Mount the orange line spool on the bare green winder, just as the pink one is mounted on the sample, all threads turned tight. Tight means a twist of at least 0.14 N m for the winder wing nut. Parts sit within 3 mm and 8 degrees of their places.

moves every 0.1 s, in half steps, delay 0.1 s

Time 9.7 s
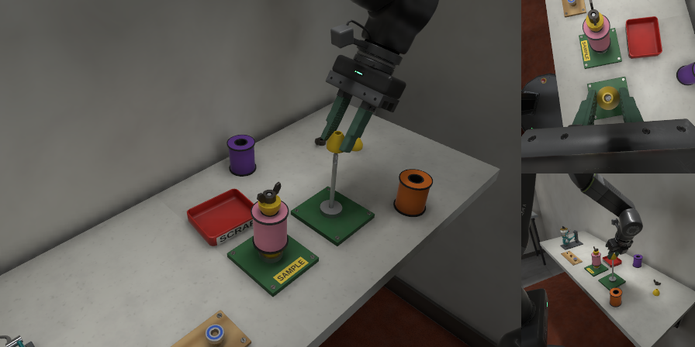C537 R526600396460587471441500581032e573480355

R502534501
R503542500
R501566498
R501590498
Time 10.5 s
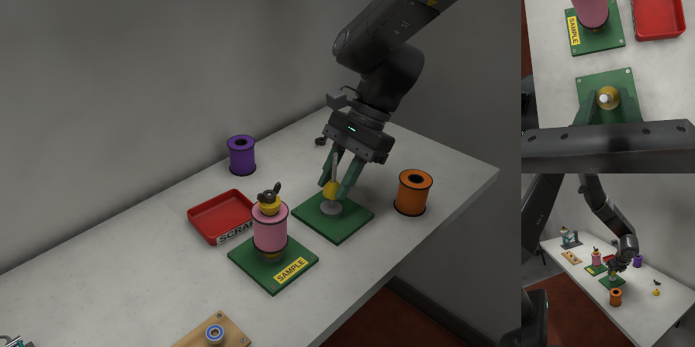C537 R526627396460587470441500581032e563494370

R501520498
R501510498500500500522
hold
hold
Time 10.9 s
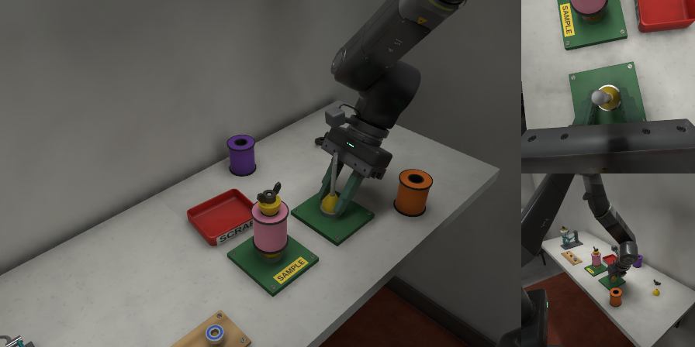C537 R526632396460587470441500581032e562498373

hold
hold
hold
hold
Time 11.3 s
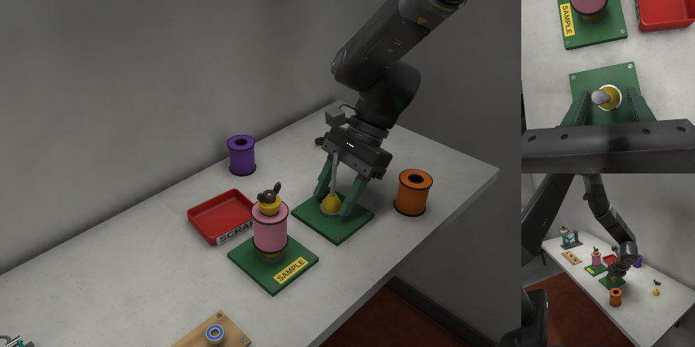C537 R526632396460587470441500581054e562498373

hold
R507468500505500496500
R520436502509500491507
R547434503508500489500
R571450506508500489515
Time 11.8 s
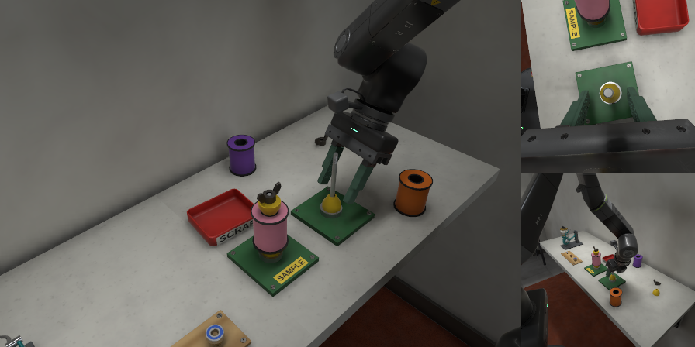C537 R529623396463589474441499581054e564492368

R588466510508500489500
R595480511508500489516
R597486512508500489500
R594490509508500489503
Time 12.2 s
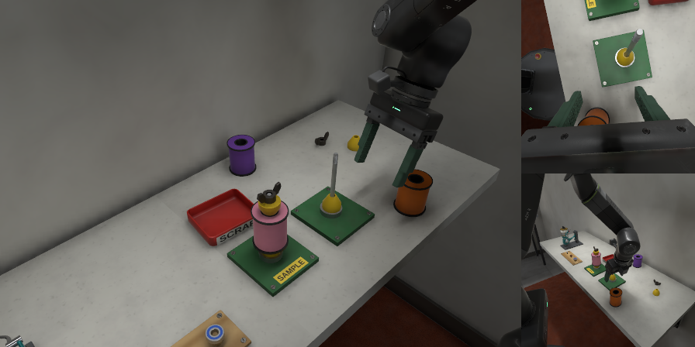C537 R548616399471594480442500581077e575484362

R574510506508500489500
R550528506508500489500
R525524503
R507510500
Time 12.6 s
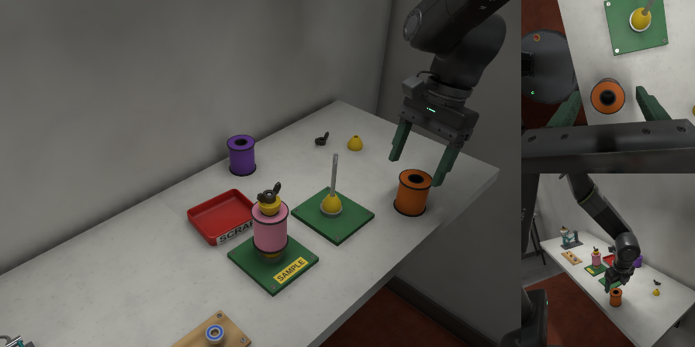C537 R562618401478596485442500581080e580482362

hold
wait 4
R500502497
hold
R501502498
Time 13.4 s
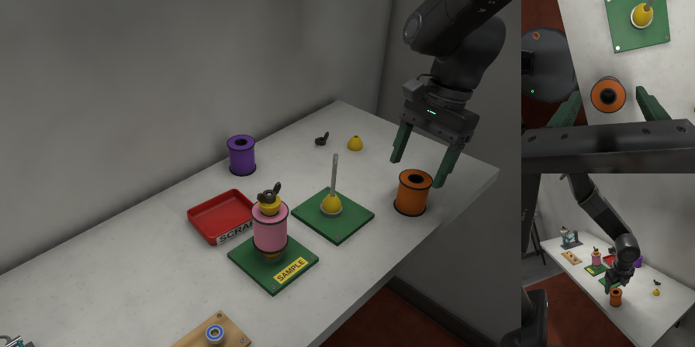C537 R563619401479597485442500581080e580483363

hold
hold
R501524498
R501546498
R501546498
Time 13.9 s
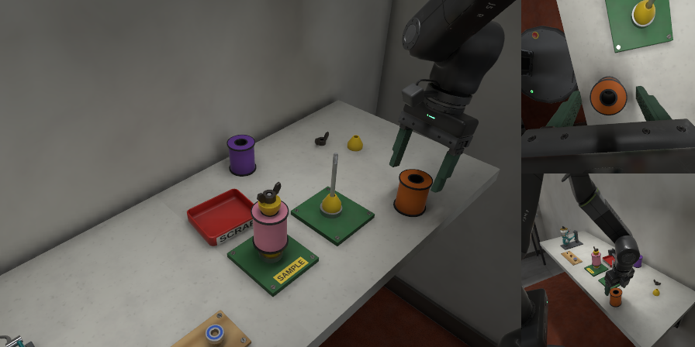C537 R563623401479597485441500581080e579484364

R501534498
R501520498
R500510497
hold
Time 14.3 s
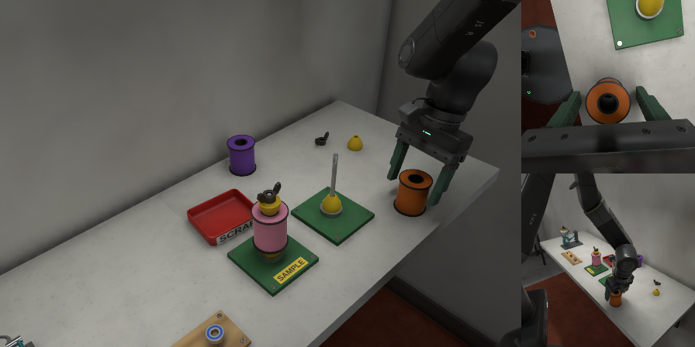C537 R563629401479597485442500581080e577488370

R501502498
R501502498500500500470
hold
hold
hold
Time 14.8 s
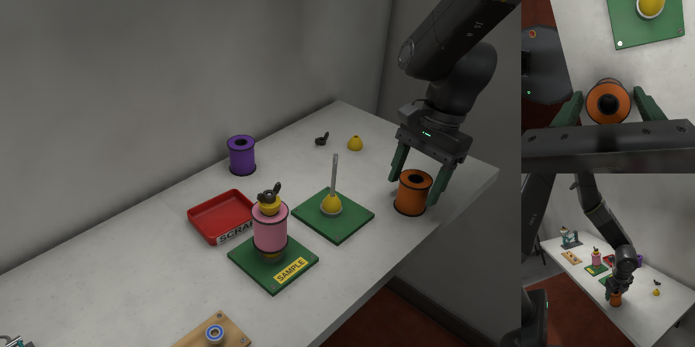C537 R563629401479597485442500581063e577489370

hold
hold
hold
R501502498500500500490
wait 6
R490466498
R476432496
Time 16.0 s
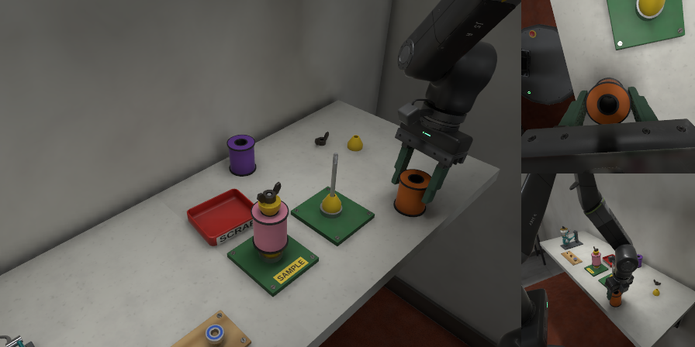C537 R562628400479597485442500581057e577489370

R455416491
R438418491
R431420491
R431420491
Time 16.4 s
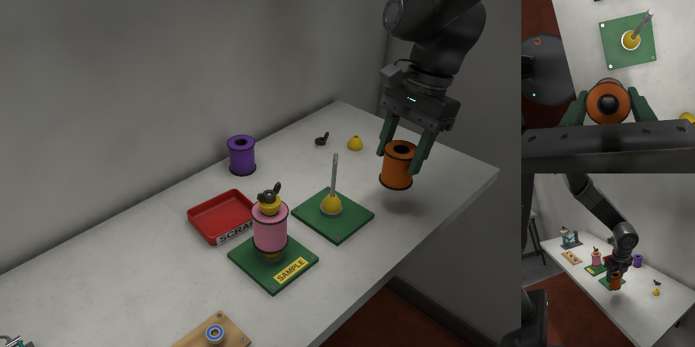C537 R551610399479597485441500581057e578480356

R431418491
R432418489
R429422489
R430436488
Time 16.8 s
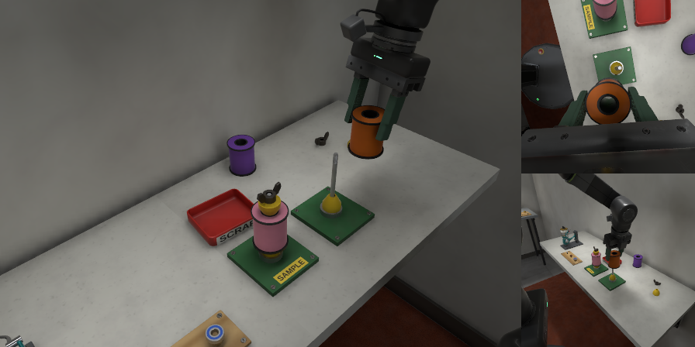C537 R536592397479597485442500581057e578474344

R447488492
R469538495
R487540498
hold
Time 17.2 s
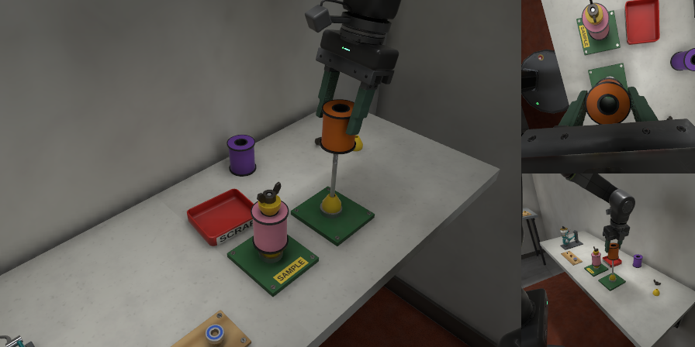C537 R525591396479597484441500581057e574475342

hold
hold
hold
hold
R502524501
